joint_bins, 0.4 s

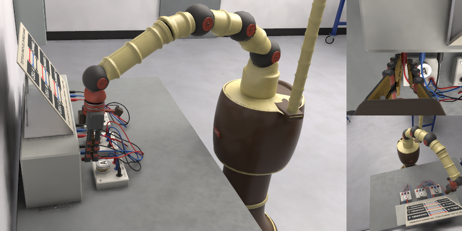R joints -20 53 15 48 -2 60 19, 802 275 970, 8 0 -100, 4 -100 0, 11. Torso joints 277. Base. Camera 922 1386 1736, -30 -83 -48, -95 30 8

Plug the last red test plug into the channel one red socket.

129 136 123 119 128 134 127 0 128 128 128 128
